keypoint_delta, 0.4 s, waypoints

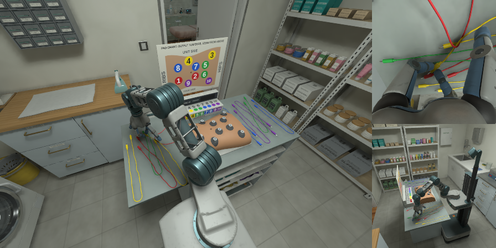R -256 635 546, 3 100 -1, -46 0 -89, 6, tips 0 -13 157, 114 0 146, 0 13 157, -112 0 147. Base. Camera 1570, 0 71 70, 100 0 0

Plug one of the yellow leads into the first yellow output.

R437510421498499500524499507t500502500i497500502m500495498r501500501 B500500500
